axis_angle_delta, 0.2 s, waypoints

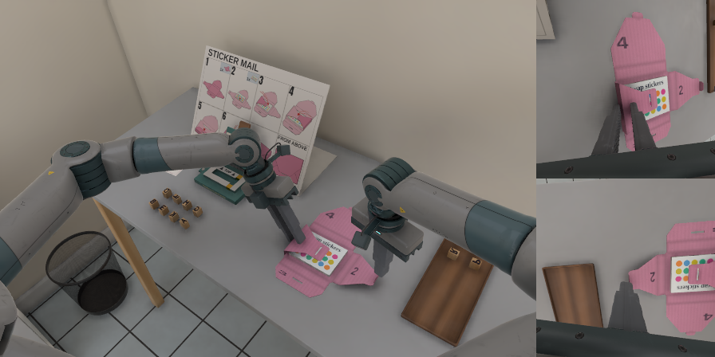R 556 -333 68, 3 -3 -100, 52 86 -1, 0. L 622 -125 24, -14 -44 -89, -27 -85 46, 18. Camera 34 -343 845, 65 30 -70, 33 -94 -10

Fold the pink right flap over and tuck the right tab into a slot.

right position: -0.3 -0.9 -2.1; rotation: 0.26 0.08 0.96 13.5
left position: 0.0 0.0 -0.3; rotation: 1.00 0.07 -0.05 0.3; gripper: 1.8
